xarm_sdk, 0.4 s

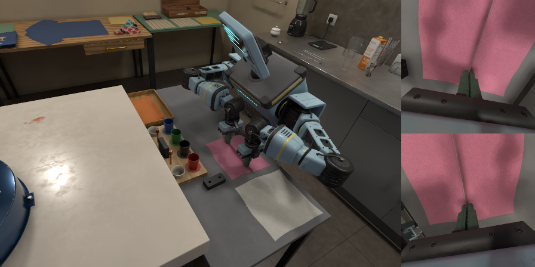R 351 104 818, 0 0 -100, 100 2 0, 2. L 357 270 819, 0 0 -100, -100 -1 0, 2. Base. Camera 934 790 1604, -40 -65 -65, -88 47 7
right.set_servo_cartesian([350.5, 104.0, 818.0, -179.8, 0.1, 90.9])
right.set_gripper_position(14)
left.set_servo_cartesian([356.8, 270.3, 818.9, 179.9, 0.3, -89.5])
left.set_gripper_position(14)
base.move(0.0, 0.0, 0.0)

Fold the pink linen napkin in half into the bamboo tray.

right.set_servo_cartesian([352.8, 103.8, 858.2, -180.2, 0.5, 90.9])
right.set_gripper_position(0)
left.set_servo_cartesian([355.4, 269.3, 859.1, 179.9, 0.3, -89.5])
left.set_gripper_position(0)
base.move(0.0, -0.3, 0.0)
